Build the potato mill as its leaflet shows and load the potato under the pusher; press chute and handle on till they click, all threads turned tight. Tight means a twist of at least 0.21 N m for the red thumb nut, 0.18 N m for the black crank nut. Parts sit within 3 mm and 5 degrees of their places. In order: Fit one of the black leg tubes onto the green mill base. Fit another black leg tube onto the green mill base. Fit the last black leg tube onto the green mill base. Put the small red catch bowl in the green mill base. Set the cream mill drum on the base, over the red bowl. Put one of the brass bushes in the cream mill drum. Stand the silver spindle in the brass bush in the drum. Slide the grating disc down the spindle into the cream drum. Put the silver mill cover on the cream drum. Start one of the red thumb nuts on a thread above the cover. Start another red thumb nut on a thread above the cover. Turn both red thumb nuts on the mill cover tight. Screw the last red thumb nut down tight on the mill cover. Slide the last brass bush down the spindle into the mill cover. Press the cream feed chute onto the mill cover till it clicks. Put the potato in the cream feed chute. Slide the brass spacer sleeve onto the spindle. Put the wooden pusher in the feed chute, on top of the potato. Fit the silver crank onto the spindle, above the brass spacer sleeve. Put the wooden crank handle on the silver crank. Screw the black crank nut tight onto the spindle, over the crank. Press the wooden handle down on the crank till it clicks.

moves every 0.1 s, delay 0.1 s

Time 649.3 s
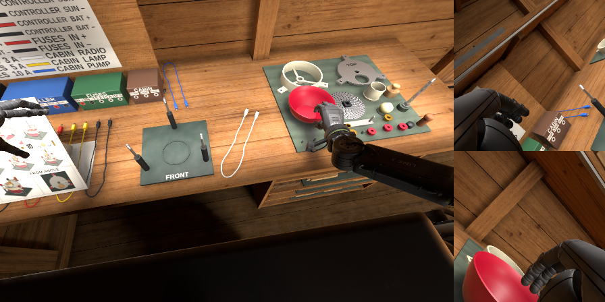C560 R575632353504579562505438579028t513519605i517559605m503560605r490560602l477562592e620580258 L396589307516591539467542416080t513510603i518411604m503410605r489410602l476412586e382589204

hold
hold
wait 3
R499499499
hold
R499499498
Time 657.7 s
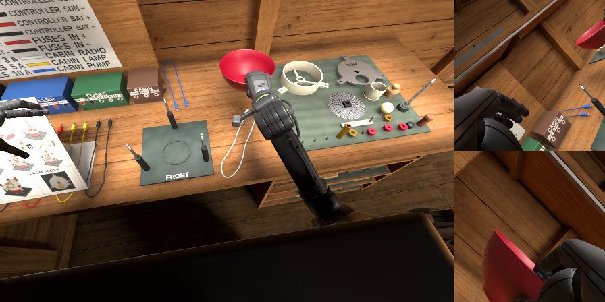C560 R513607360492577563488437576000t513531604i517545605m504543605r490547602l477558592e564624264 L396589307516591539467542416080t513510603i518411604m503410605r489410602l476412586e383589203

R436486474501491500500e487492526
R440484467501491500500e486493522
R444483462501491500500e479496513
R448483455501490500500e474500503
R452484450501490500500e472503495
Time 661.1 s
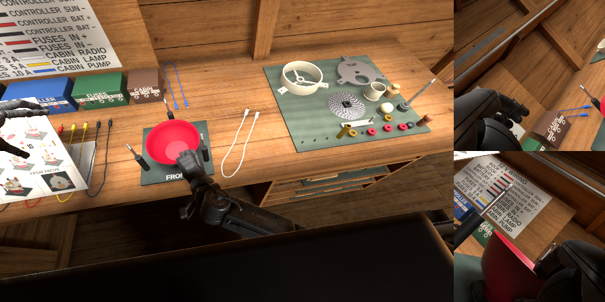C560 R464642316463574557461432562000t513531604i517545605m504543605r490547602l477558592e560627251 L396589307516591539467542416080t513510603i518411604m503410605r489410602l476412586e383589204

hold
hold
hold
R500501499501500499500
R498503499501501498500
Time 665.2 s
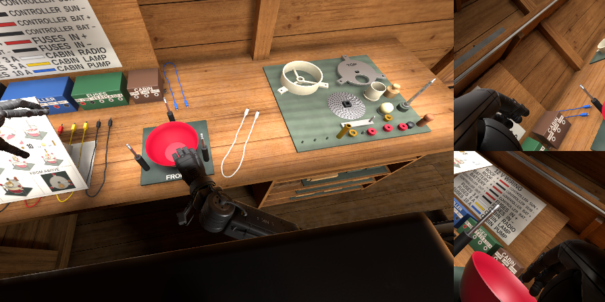C560 R466633311465574558461432562038t513508606i516573607m503545594r490548595l478554590e562627249 L396589307516591539467542416080t513510603i518411604m503410605r489410602l476412586e383589204

Rm501496479r501491469l503485466
Rm500498491r500499482l501496477
Rm500499495l500501489
Rm500500496r500501497
Rr500500499 B499499502
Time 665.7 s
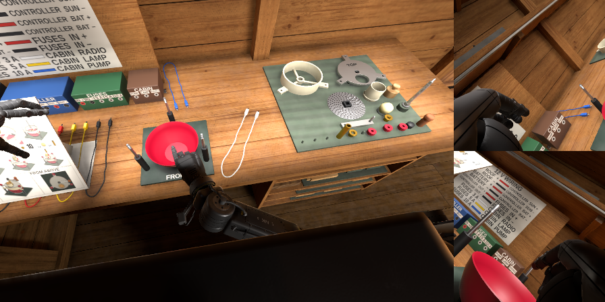C560 R466633311465574558461432562060t513490603i513589604m505536565r491533557l482533552e562627249 L396589307516591539467542416080t513510603i518411604m503410605r489410602l476412586e383589204

Rr500501499l500500499 B497494510
Rr500500499l500500499 B495488520
R503499498 B493481531
B490475541
B487469550
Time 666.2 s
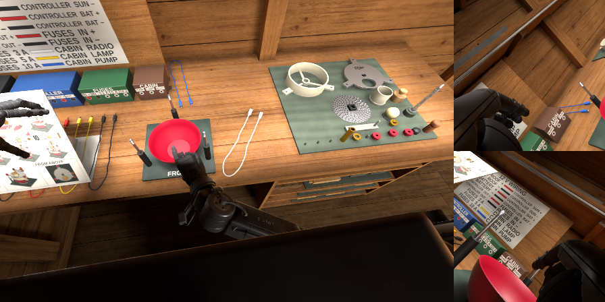C560 R466633311465574558461432562061t513489603i513589604m505537563r491534555l482533550e564627249 L397589307516591539467542416080t513510603i518411604m503410605r489410602l476412586e386589201

B486465558
B485461565
B484457571
B483454575
B483452578
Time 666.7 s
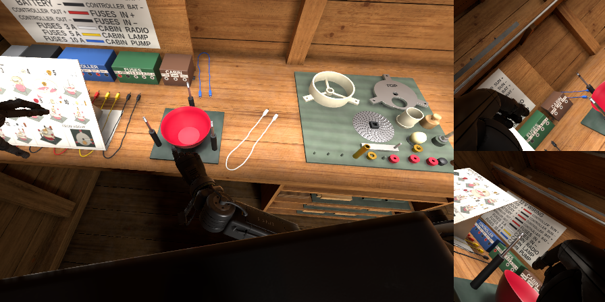C560 R466633311465574558461432562061t513489603i513589604m505537563r491533555l482533550e563627249 L397589307516591539467542416080t513510603i518411604m503410605r489410602l476412586e384589204

B482452579
B482452579
B483453577
B484456573
B484459568
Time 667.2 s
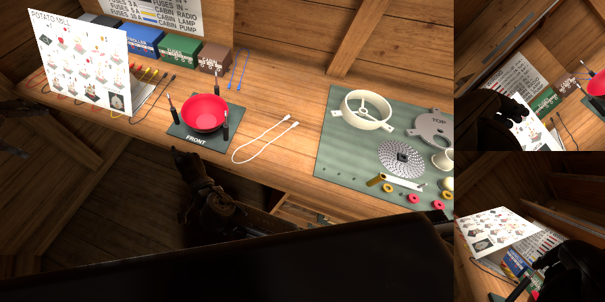C560 R466633311465573558461432562061t513489603i513589604m505537563r491533555l482533550e563627250 L396589307516591539467542416080t513510603i518411604m503410605r489410602l476412586e386589201

B485462562
B487467554
B489473546
B491478536
B493484526
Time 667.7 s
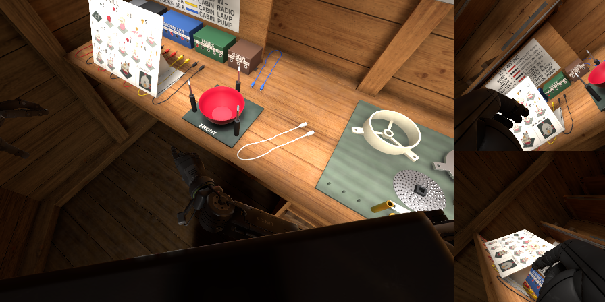C560 R465633311465573558461432562061t513489603i513589604m505537563r491533555l482533550e561627249 L396588307516591539467542416080t513510603i518411604m503410605r489410602l476412586e382589204

B496491516
hold
hold
hold
hold
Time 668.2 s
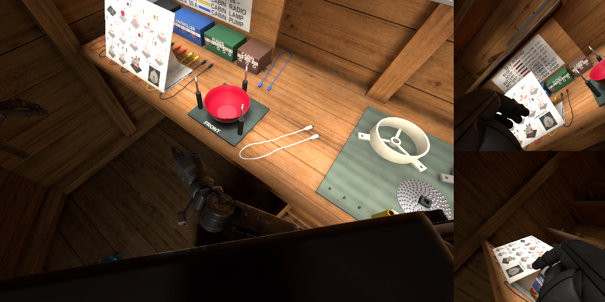C560 R465633311465574558461432562061t513489603i513589604m505537563r491533555l482533550e562627249 L396589307516591539467542416080t513510603i518411604m503410605r489410602l476412586e383589204

hold
R503489499t500501500i500499500
R502478499t500506501i500494501
R504461501499501500500t500512501i500489501
R509448502498502500500t500515501i500486501e494499516
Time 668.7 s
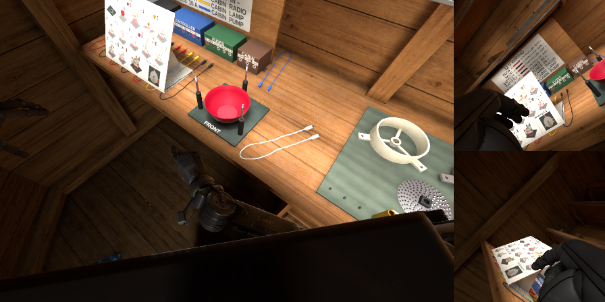C560 R466629311465574558461432562055t513493604i513585605m505537563r491533555l482533550e561627250 L396589307516591539467542416080t513510603i518411604m503410605r489410602l476412586e383589204

R519441507497503499500t500513500i500487500
R529442512496503499500t500505500i500494500
R540451520496504499500t501522498i501478498m500500498r500501498l500500498
R548461527495504499500t500507500i500494500m500500499r500501500l501500500
R553472533495505499500t501520497i501482497m500500498r500500499l500500499e528486529
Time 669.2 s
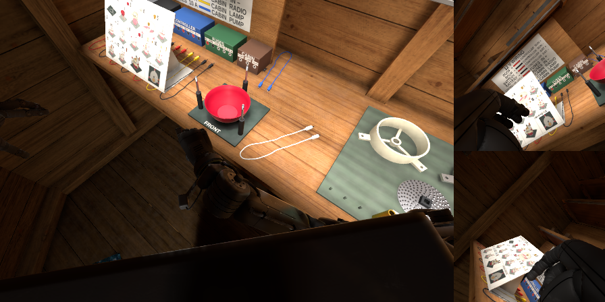C560 R476607316468577556463436567022t513515604i513562605m505537562r491534554l482533549e563625260 L396589307516591539467542416080t513510603i518411604m503410605r489410602l476412586e383589204

R555480537494506499500t499492500i499510500m500500501r500500501l500500501
R556486540494506498500i499510501
R557490541494506498500r500500501
R557493541493507498500
R558495541493507499500
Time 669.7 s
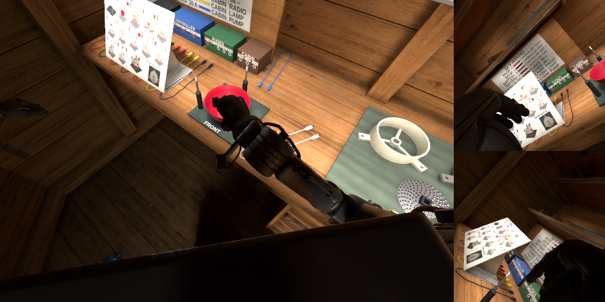C560 R496600330473582551466443575029t512511604i513568606m505537562r492534555l482533550e575619268 L396589307516591539467542416080t513510603i518411604m503410605r489410602l476412586e383589203

R558498540493507499500e539474511
R559499540493507498500e538473508
R559500539493508498500e535473506
R560502538492508498500
R561503536492508498500
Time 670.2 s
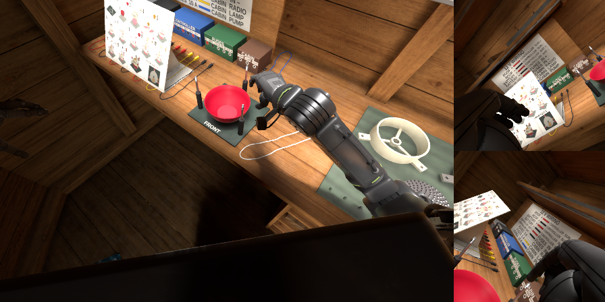C560 R521600347480588544473452583031t512509604i512569606m505537562r492534555l482533550e591609272 L396589307516591539467542416080t513510603i518411604m503410605r489410602l476412586e383589203

R562504533492508498500
R563504530492508498500
R564505527492507498500
R566507523492507498500
R567508519492508498500
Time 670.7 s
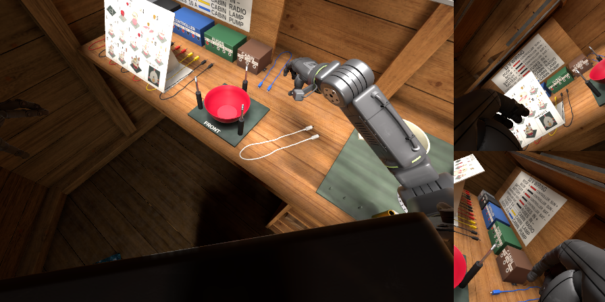C560 R549603362487593533482465592031t512509604i512569606m505537562r492534555l482533550e605596272 L396589307516591539467542416080t513510603i518411604m503410605r489410602l476412586e383589203

R568509514492508498500
R568509509492508498500
R569510503492508498500
R569511498493507498500
R568512492493507498500
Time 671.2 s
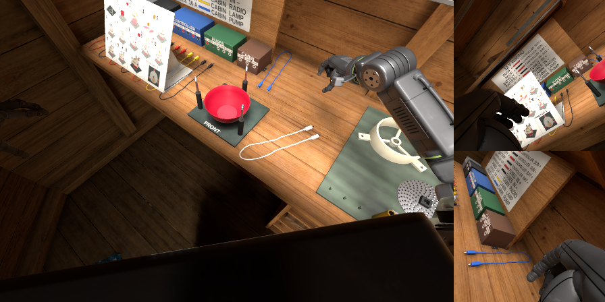C560 R575606367492597524490475596031t512509604i512569606m505537562r492534555l482533550e612589268 L396589307516591539467542416080t513510603i518411604m503410605r489410602l476412586e383589203

R567513487493507498500
R566513482492507498500
R565514479492507498500
R563514476493506498500
R562515473493506498500
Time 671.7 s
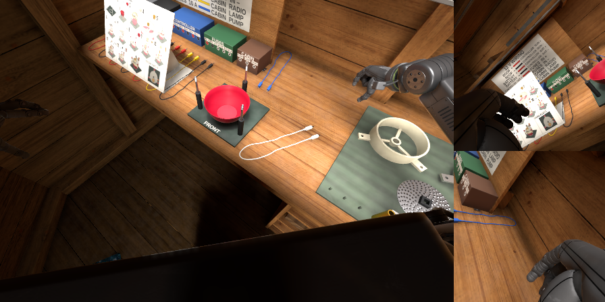C560 R605613361496599513501487599031t512509604i512569606m505537562r492534555l482533550e620579257 L396589307516591539467542416080t513510603i518411604m503410605r489410602l476412586e382589203

R561516471494506498500
R561518470494506498500
R561521471494505498500
R560524472494505498500
R558529476495504498500
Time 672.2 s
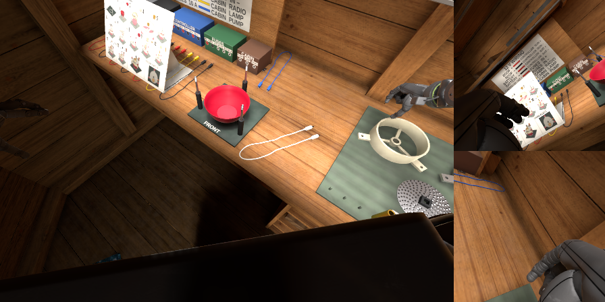C560 R629620350498600506507494600031t512509604i512569606m505537562r492534555l482533550e621579250 L396589307516591539467542416080t513510603i518411604m503410605r489410602l476412586e382589204

R555534480495504498500
R545539487
R533541492
R520537496
R510529499
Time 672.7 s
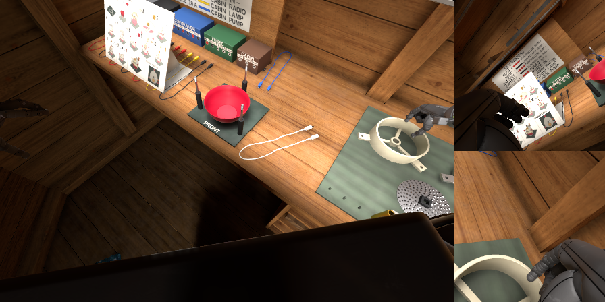C560 R651635343499600500512500599031t512509604i512569606m505537562r492534555l482533550e619583253 L396589307516591539467542416080t513510603i518411604m503410605r489410602l476412586e382589204

R502518500
hold
R499502499
hold
hold
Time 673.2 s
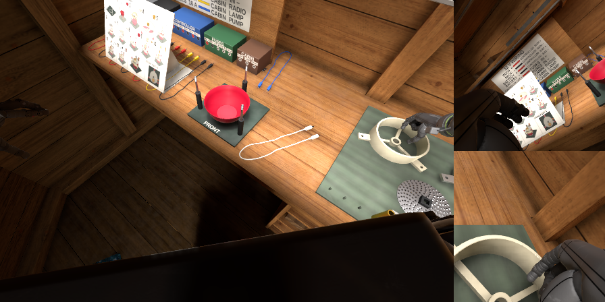C560 R652641343500600500512500599031t512509604i512569606m505537562r492534555l482533550e618585255 L396589307516591539467542416080t513510603i518411604m503410605r489410602l476412586e382589204

hold
hold
R498499499
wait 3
R499507499
R499515499
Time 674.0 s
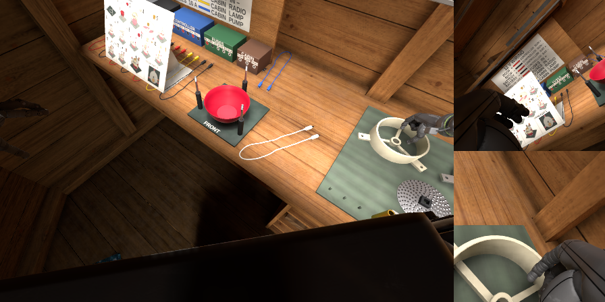C560 R652642343500600500512500599031t512509604i512569606m505537562r492534555l482533550e618585254 L396589307516591539467542416080t513510603i518411604m503410605r489410602l476412586e382589204

R499523499500500501500
R499525500
R499524500
R499521499
R500514499
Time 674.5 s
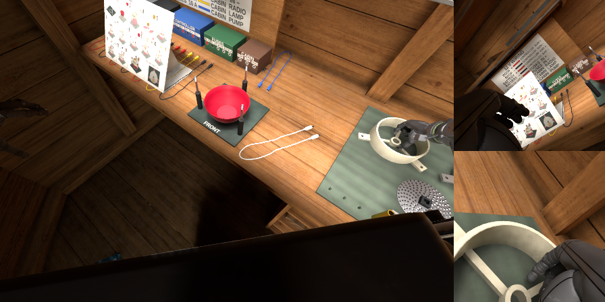C560 R652651343499600500512500599031t512509604i512569606m505537562r492534555l482533550e615589257 L396589307516591539467542416080t513510603i518411604m503410605r489410602l476412586e382589203

hold
hold
Rt500504501i500498500
Rt500506501i500496500
hold
Rt500505500i500495500
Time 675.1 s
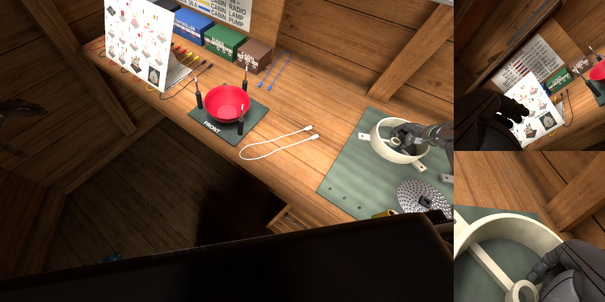C560 R652654343499600500512500599028t512512605i512569606m505537562r492534555l482533550e614591259 L396589307516591539467542416080t513510603i518411604m503410605r489410602l476412586e382589204

Rt500505500i500495500
Ri500494500
Rt500505500i500494500
Rt500506500i500494500
Rt500501499i500493499
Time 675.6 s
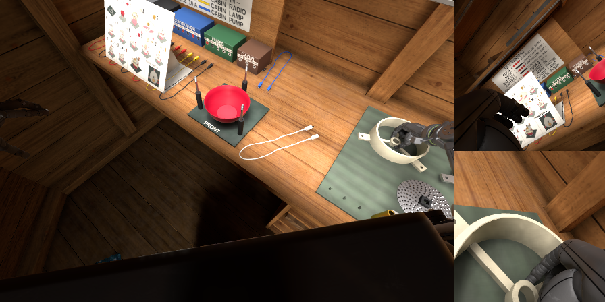C560 R652654343499600500512500599019t512518605i512562606m505537562r492534555l482533550e614591259 L396589307516591539467542416080t513510603i518411604m503410605r489410602l476412586e382589204

Ri500493499
Rt501508498i501493498
Rt501518496i502485496m500500498r500500498l501500498
Rt502527492i503478493m500500497
Rt503527491i504476492r500500497
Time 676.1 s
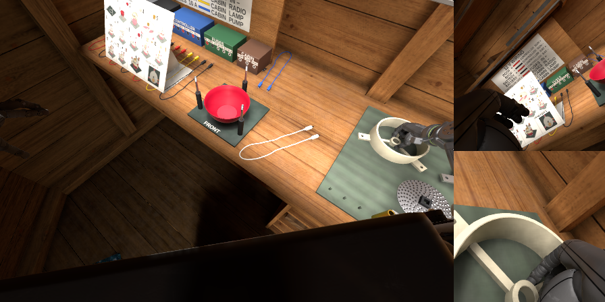C560 R652654343499600500512500599016t513519605i512558605m505537561r492534554l482533549e614591259 L396589307516591539467542416080t513510603i518411604m503410605r489410602l476412586e382589204

R499498499t502526491m500500497l501500498
R499491499r500500498
R499481499t501525492m500500497r500500498l500500498
R500469499
R500461499t503525492m500500497r500500498l500500498
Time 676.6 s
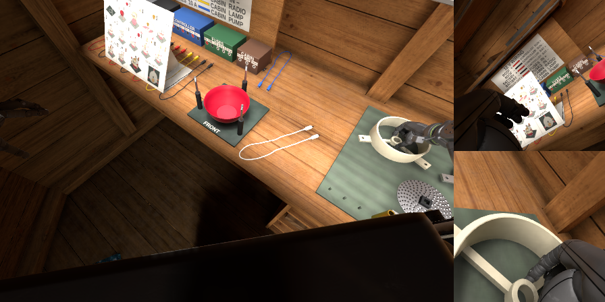C560 R652650342499600500512500599014t511521604i515559606m505537556r492534551l482533546e615589256 L396589307516591539467542416080t513510603i518411604m503410605r489410602l476412586e382589203

R499462499
R499468499t506524492i501475491m500500498r500500498l500501498
R499479499
Rm500501498r500501498
hold
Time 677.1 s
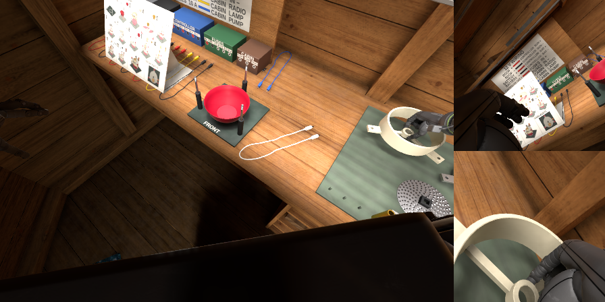C560 R652639342499600500512500599015t514520605i512559605m505537554r492534549l482534544e618584254 L396589307516591539467542416080t513510603i518411604m503410605r489410602l476412586e382589203

hold
Rt501525491i504476491r500501499l500501499
hold
R495495499
R487492500
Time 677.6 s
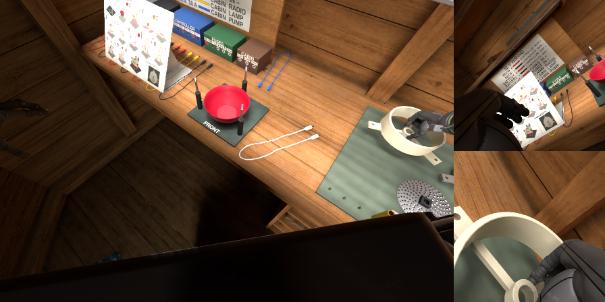C560 R651639342499600500512500599015t514520605i512559605m505538552r492535547l482535543e618584253 L396589307516591539467542416080t513510603i518411604m503410605r489410602l476412586e382589203

R473489500501499500500
R457486501501497500500
R444486501500495500500e504496484
R436486501500494500500e503496487
R433486501500493500500t500525491r499501500e502498491
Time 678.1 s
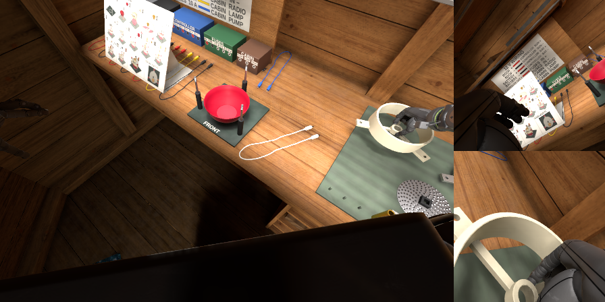C560 R637635343500600500509500600015t514520605i512559605m505538552r492535547l482535543e619583249 L396589307516591539467542416080t513510603i518411604m503410605r489410602l476412586e382589203

R432487501500492500500e500500495
R432488501500492501500e500501500
R432489501500491501500
R432489501500492501500
R432490502500492501500
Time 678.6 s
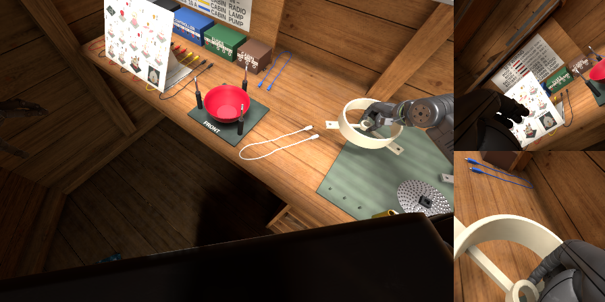C560 R609631344500600500498500600015t512521604i512559605m505538552r491536547l482535543e620583247 L396588307516591539467542416080t513510603i518411604m503410605r489410602l476412586e382589203

R435491502500493501500
R441493501
R452495501501497501500
R464498500
R477499500
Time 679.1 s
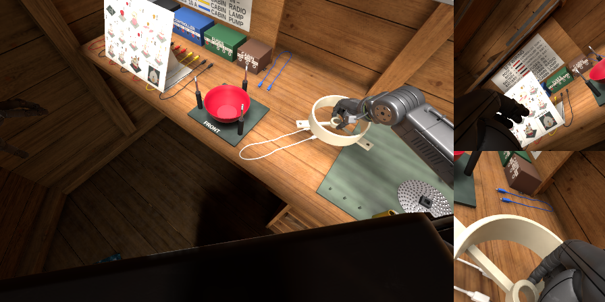C560 R584629345500600500490500600015t512521604i512559605m505538552r491536547l482535543e617587253 L396588307516591539467542416080t513510603i518411604m503410605r489410602l476412586e382589203

R488499499500499500500
hold
hold
hold
hold
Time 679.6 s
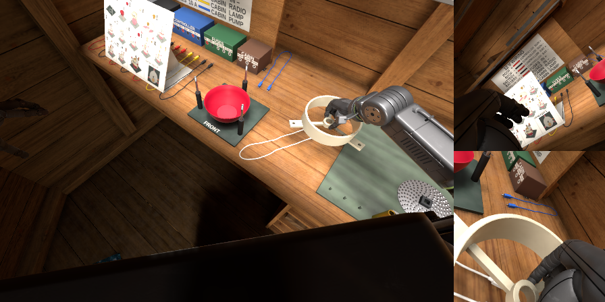C560 R581629346500600500489500599015t512521604i512559605m505538552r491536547l482535543e616588255 L396588307516591539467542416080t513510603i518411604m503410605r489410602l476412586e382589203

B501503494
B503509482
B506515468
B509520457
B511524447
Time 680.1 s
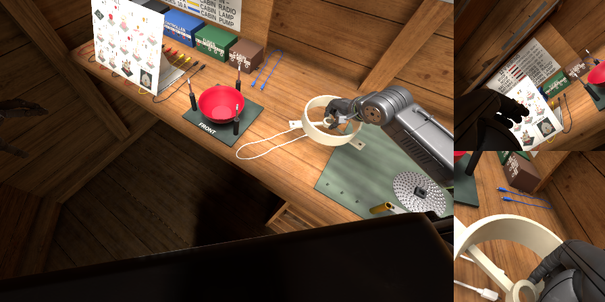C560 R581629346500600500489500599015t512521604i512559605m505538552r491536547l482535543e616588255 L396588307515591539467542416080t513510603i518411604m503410605r489410602l476412586e382589204

B512529438
B514532431
B515533427
B516534425
B516535425
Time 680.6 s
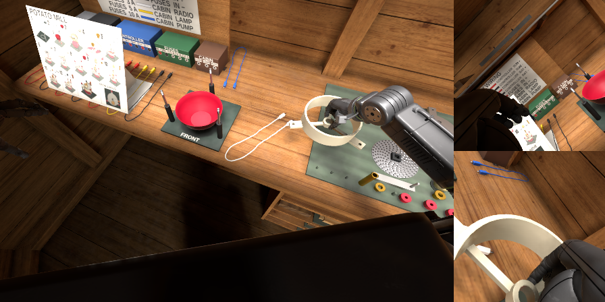C560 R581629346500600500489500599015t512521604i512559605m505538552r491536547l482535543e617588258 L396588307516591539467542416080t513510603i518411604m503410605r489410602l476412586e385589200

B515534428
B514531433
B512527439
B510523448
B508519459
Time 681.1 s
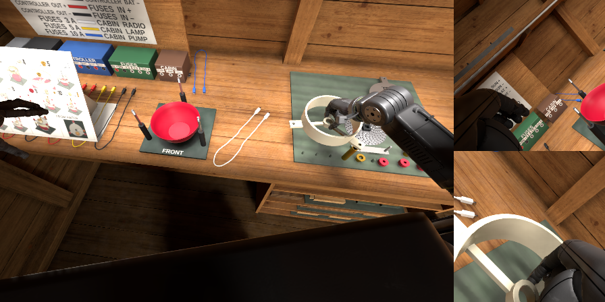C560 R581629346500600500489500599015t512521604i512559605m505538552r491536547l482535543e618588257 L396589307516591539467542416080t513510603i518411604m503410605r489410602l476412586e385589201

B506514471
B503508484
hold
hold
hold
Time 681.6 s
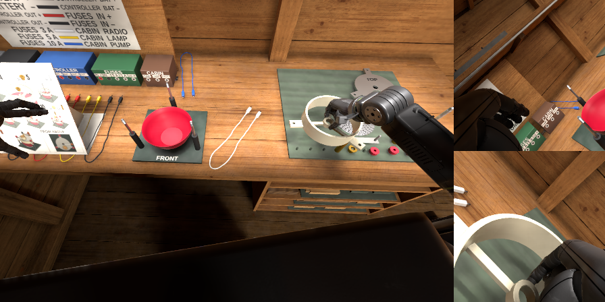C560 R581629345500600500489500599015t512521604i512559605m505538552r491536547l482535543e617588254 L396588307516591539467542416080t513510603i518411604m503410605r489410602l476412586e383589203

hold
hold
hold
hold
hold
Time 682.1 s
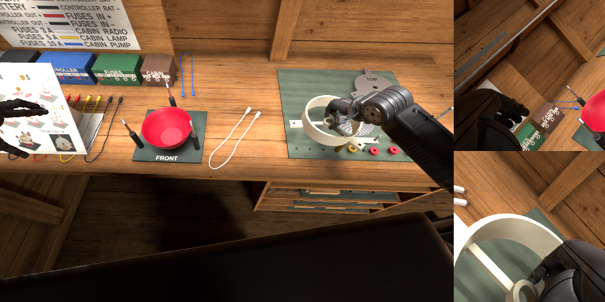C560 R581629346500600500489500599015t512521604i512559605m505538552r491536547l482535543e617588254 L396588307516591539467542416080t513510603i518411604m503410605r489410602l476412586e382589203

hold
Re508481505
Re516460510
Re518448514
Re515448515
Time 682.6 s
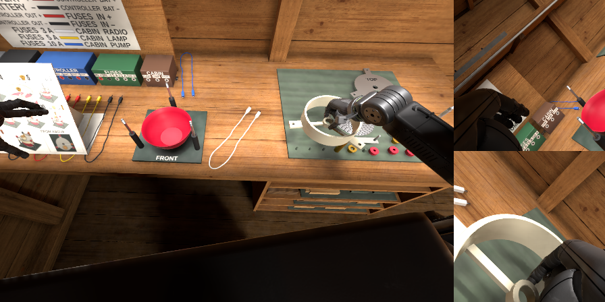C560 R581629346500600500489500599015t512521604i512559605m505538552r491536547l482535543e620578257 L396589307516591539467542416080t513510603i518411604m503410605r489410602l476412586e382589203

Re510455514
Re506465511
Re503472510
Re502478507
Re501483506
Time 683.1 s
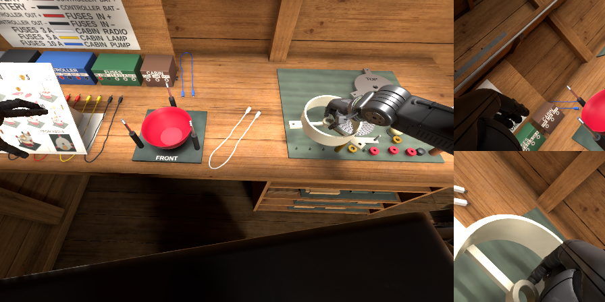C560 R581629346500600500489500599015t512521604i512559605m505538552r491536547l482535543e623564262 L396588307516591539467542416080t513510603i518411604m503410605r489410602l476412586e382589203

Re500487506
hold
Re501491503
hold
Re500492504
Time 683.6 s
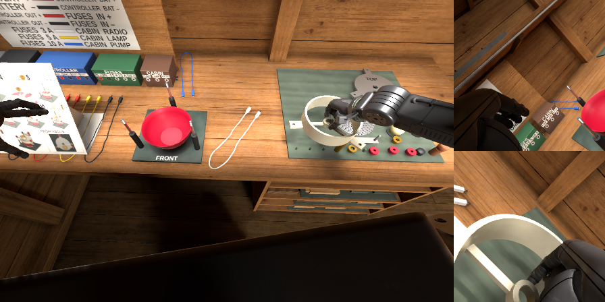C560 R581629346500600500489500599015t512521604i512559605m505538552r491536547l482535543e623560263 L396588307516591539467542416080t513510603i518411604m503410605r489410602l476412586e382589203

hold
Rt503524492i504475491e500494503
hold
hold
hold
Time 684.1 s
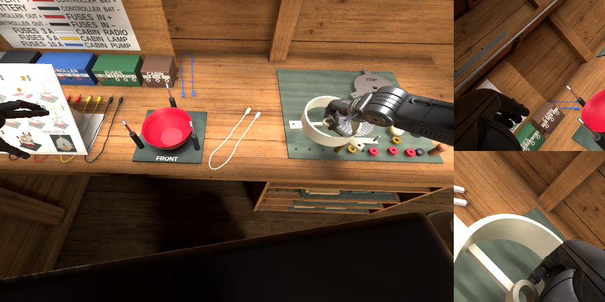C560 R581630346500600500489500599015t512520604i512559605m505538552r491536547l482535543e623558264 L396589307516591539467542416080t513510603i518411604m503410605r489410602l476412586e382589203

hold
hold
R495489499
R489481499
R474472502500499500500
R459469504500497500500
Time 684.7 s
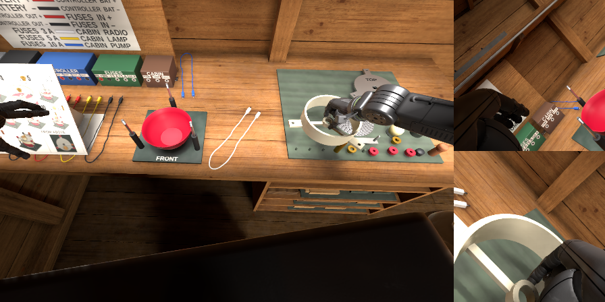C560 R579627346500600500489500599015t512520604i512559605m505538552r491536547l482535543e623558264 L396589307516591539467542416080t513510603i518411604m503410605r489410602l476412586e382589203

R445470508500495500500
R439473511500494500500
R436477514500494500500
R435480515500494500500
R435482516501493500500e467516547
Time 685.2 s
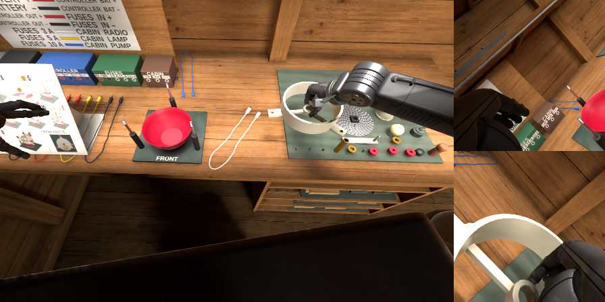C560 R556616350500600500482500598015t512520604i512559605m505538552r491536547l482535543e616565279 L396589307516591539467542416080t513510603i518411604m503410605r489410602l476412586e383589203

R434484515501493500500e463513547
R434485514501492500500e460511545
R433486513500492500500e457509543
R433487511500491500500e454508540
R432488509500491500500e452506537
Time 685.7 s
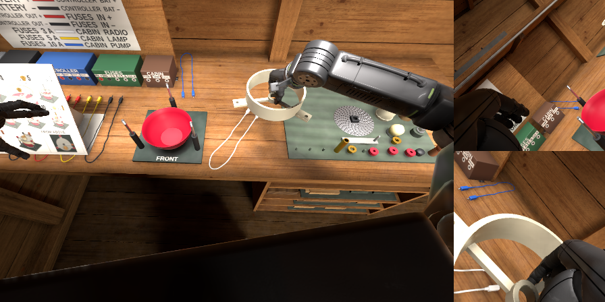C560 R529611357501600500472501596015t512520604i512559605m505538552r491536547l482535543e599570298 L396589307516591539467542416080t513510603i518411604m503410605r489410602l476412586e383589203

R432489505501491501500e451497535
R432489501501492501500e451490532
R432490497501492501500e450482530
R433491493501492500500e449484526
R433492489501492500500e449489521
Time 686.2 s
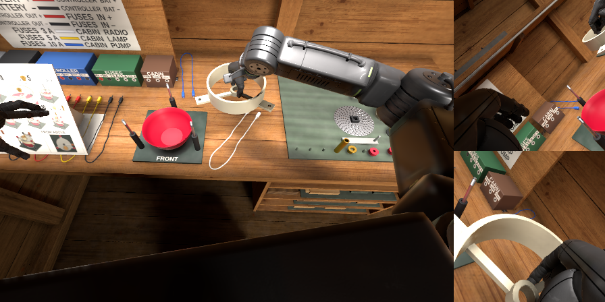C560 R500607359501600500460501592015t512520604i512559605m505538552r491536547l482535543e578566311 L396589307516591539467542416080t513510603i518411604m503410605r489410602l476412586e383589203

R434493485500492500500e447486518
R434495483500493501500e447488514
R435497482501494501500e443491511
R435499483501494501500e443498506
R436501484501495501500e441501502
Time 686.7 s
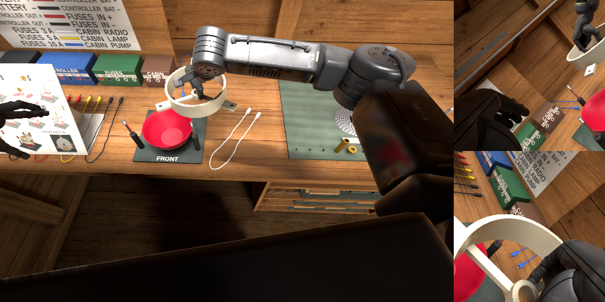C560 R475606354501600500452501588015t512520604i512559605m505538552r491536547l482535543e560563317 L396589307516591539467542416080t513510603i518411604m503410605r489410602l476412586e383589203

R441505488500496501500e443503498
R449509491e449505495
R463512495e462506494
R477512497501499501500
R490508499
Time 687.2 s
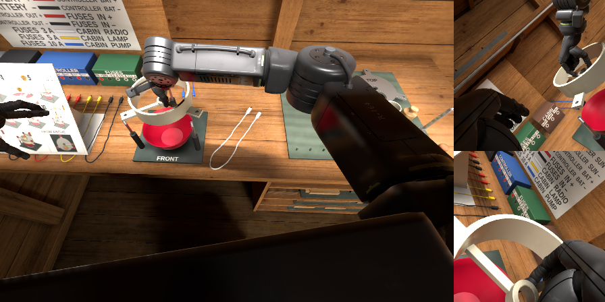C560 R451609350501600499447501585015t512520604i512559605m505538552r491536547l482535543e539564316 L396589307516591539467542416080t513510603i518411604m503410605r489410602l476412586e384589203

hold
R501500500
hold
hold
hold
